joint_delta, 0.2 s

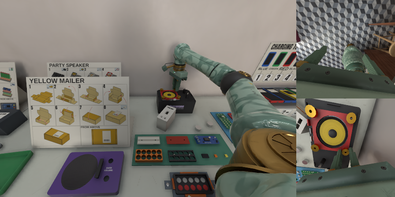R joints 98 73 -70 66 128 -128 -31, 502 -601 935, 1 0 -100, 93 -36 1, 21. L joints 64 137 -55 135 139 -87 64, 238 479 958, 1 0 -100, 57 -82 1, 110. Torso joints 210. Base. Head -44 34. Camera 188 -61 1262, 60 -58 -56, -69 -72 0

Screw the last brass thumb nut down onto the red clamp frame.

R518503473501501516786493 L499500501500500500501500 B500500500
